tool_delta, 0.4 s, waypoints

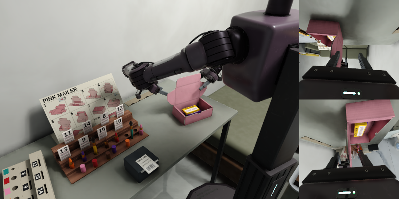R 292 664 1160, -74 57 -36, 43 0 -90, 62. L 73 671 1111, 75 57 34, -42 1 91, 60. Base. Camera 1606, -1 55 84, 100 1 0

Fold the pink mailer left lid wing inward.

R499500500500501500492 L500499499
